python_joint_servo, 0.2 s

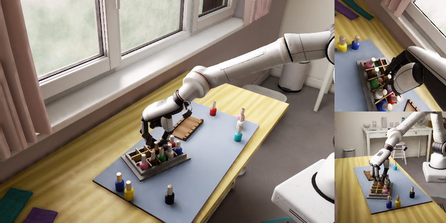R joints -42 17 103 -5 27 -9, 522 456 85, -2 0 -100, 73 68 -1, 9, tips 21 49 176, 35 81 178, 9 77 177, -14 61 80, -31 59 72. Torso joints 345. Camera -210 923 782, 69 -48 -54, -55 -83 3
arm.servo_j([-0.741, 0.304, 1.795, -0.088, 0.473, -0.151])
arm.gripper.move(0.009)
arm.move_thumb(0.021, 0.049, 0.176)
arm.move_index(0.035, 0.081, 0.178)
arm.move_middle(0.009, 0.077, 0.177)
arm.move_ring(-0.014, 0.061, 0.080)
arm.move_little(-0.031, 0.059, 0.072)
torso.move(0.345)

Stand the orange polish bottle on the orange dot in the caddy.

arm.servo_j([-0.740, 0.284, 1.782, -0.100, 0.511, -0.160])
arm.gripper.move(0.022)
arm.move_thumb(0.021, 0.041, 0.176)
arm.move_index(0.034, 0.090, 0.178)
arm.move_middle(0.009, 0.088, 0.178)
arm.move_ring(-0.014, 0.059, 0.084)
arm.move_little(-0.031, 0.059, 0.075)
